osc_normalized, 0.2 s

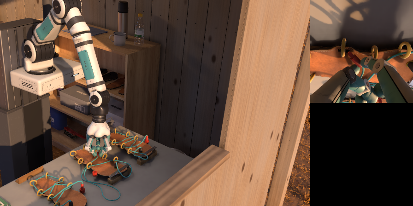R 537 -142 56, 8 -15 -99, 62 -77 17, 37, tips 0 25 107, 10 -3 149, 16 22 108, -16 22 108, -11 -3 148. Base. Camera 1419 -1240 975, -44 79 -43, 85 51 7

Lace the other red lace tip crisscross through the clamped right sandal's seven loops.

[0.002, 0.027, -0.002, -0.014, -0.021, 0.126, 0.54, 0.000, 0.000, 0.000, 0.000, 0.000, 0.000, 0.000, 0.000, 0.000, 0.000, 0.000, 0.000, 0.000, 0.000, 0.000, 0.000, 0.000, 0.000]
